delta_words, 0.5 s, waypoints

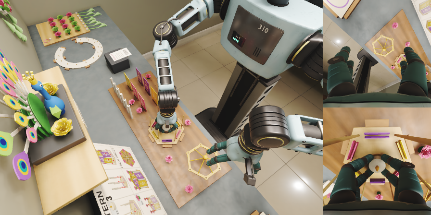R 20 751 393, 0 100 0, 100 0 3, 15, tips 19 -15 130, 19 16 131, -19 16 130, -19 -16 131. L 211 540 167, 0 100 0, -98 -1 18, 112, tips 19 66 131, 19 -66 131, -19 -66 131, -19 66 131. Base. Camera 789, 0 83 56, 100 0 0

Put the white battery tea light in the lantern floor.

R up 35 near 1 open 20t500490500i500510500m500510500r500491500 B500500500
